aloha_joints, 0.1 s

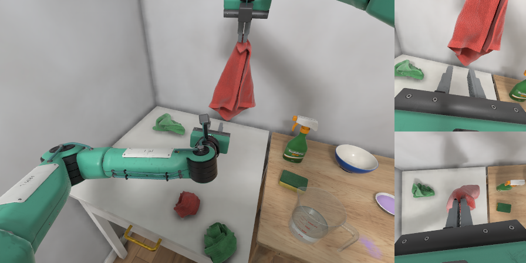R joints 123 1 -103 49 102 -84 49, 763 13 1271, 47 -2 -88, -4 -100 0, 3. L joints 66 30 -80 120 -10 -86 80, 649 67 1017, 99 -2 -15, -2 -100 -4, 30. Torso joints 590. Base. Head 12 38. Camera 140 19 1394, 77 16 -62, 21 -98 0
[1.153, 0.530, -1.403, 2.087, -0.180, -1.507, 1.392, 0.27, 2.149, 0.022, -1.798, 0.860, 1.775, -1.473, 0.851, 0.03, 0.590, 0.000, 0.000, 0.000, 0.210, 0.666]

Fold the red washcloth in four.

[1.145, 0.458, -1.426, 2.010, -0.313, -1.561, 1.419, 0.27, 2.154, -0.012, -1.817, 0.824, 1.761, -1.510, 0.955, 0.03, 0.590, 0.000, 0.000, 0.000, 0.210, 0.666]
